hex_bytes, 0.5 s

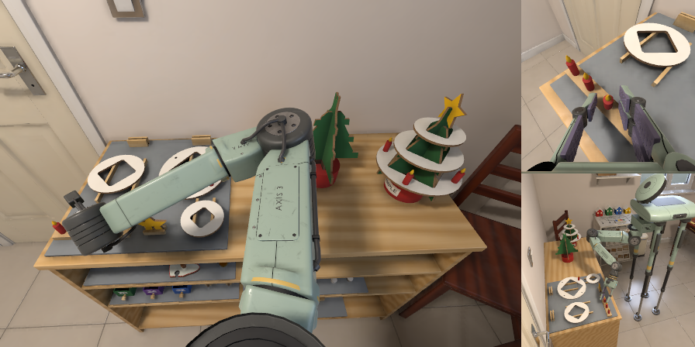R -412 542 345, -53 71 47, 67 0 74, 36. Base. Head -3 46. Camera 595, 0 72 70, 100 0 0

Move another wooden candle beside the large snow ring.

800800800800800800EEA800800800800800
